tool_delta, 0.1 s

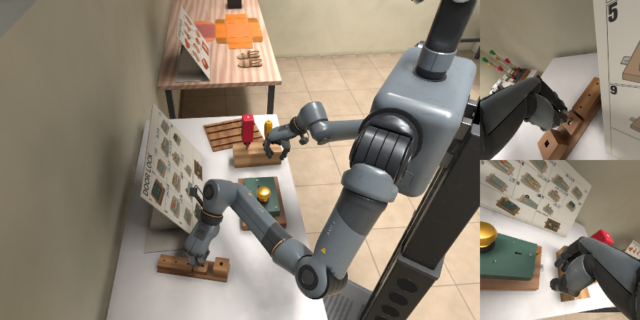R 125 862 939, -1 100 0, -93 -1 38, 24, tips 17 26 124, 25 67 125, 6 67 125, -13 40 67. L -131 929 568, 0 100 0, 50 0 86, 0, tips 16 -38 124, 24 -53 126, 6 -53 123, -13 -40 61. Base. Camera 1005, 0 69 73, 100 1 0

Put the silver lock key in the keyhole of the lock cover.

R500500500500500500501t500499500i500500500r500500500 L500500494t501489497i499508497m500502499r500500498 B500500500
